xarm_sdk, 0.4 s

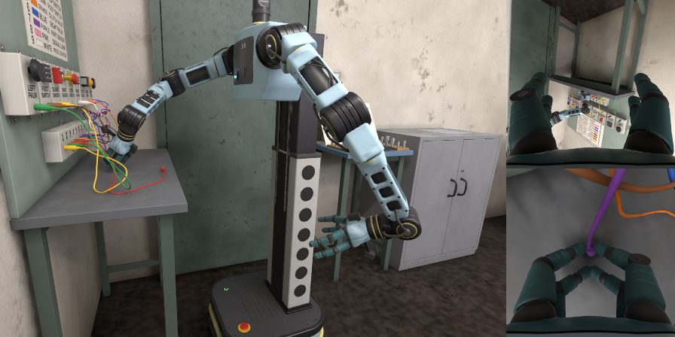R 554 -192 849, 34 -48 -81, -54 -80 25, 8, tips 18 -12 129, 19 12 129, -19 5 126, -19 -5 126. L 3 366 724, 64 -67 -39, 68 72 -12, 112, tips 19 66 131, 19 -66 131, -19 -66 131, -19 66 131. Base. Camera 467 991 1101, -36 -90 -24, -93 37 2
right.set_servo_cartesian([553.8, -192.2, 848.8, 163.0, -32.1, -24.7])
right.set_gripper_position(62)
right.move_thumb(18.1, -12.4, 128.5)
right.move_index(18.6, 12.0, 128.7)
right.move_middle(-18.6, 5.1, 125.7)
right.move_ring(-18.6, -4.7, 125.9)
left.set_servo_cartesian([3.2, 365.6, 723.8, -162.2, 65.9, 153.1])
left.set_gripper_position(850)
left.move_thumb(18.6, 66.0, 131.1)
left.move_index(18.6, -66.1, 131.0)
left.move_middle(-18.6, -66.1, 131.0)
left.move_ring(-18.6, 66.1, 131.1)
base.move(0.0, 0.0, 0.0)

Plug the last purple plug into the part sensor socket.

right.set_servo_cartesian([539.8, -179.5, 860.3, 163.5, -32.4, -25.4])
right.set_gripper_position(0)
right.move_thumb(18.2, 8.5, 116.9)
right.move_index(18.6, -19.6, 107.8)
right.move_middle(-18.6, -18.5, 109.4)
right.move_ring(-18.6, 19.1, 109.6)
left.set_servo_cartesian([3.2, 365.6, 723.7, -162.4, 65.9, 152.9])
left.move_thumb(18.6, 66.1, 131.0)
left.move_ring(-18.6, 66.1, 131.0)
base.move(0.1, 0.0, 0.0)
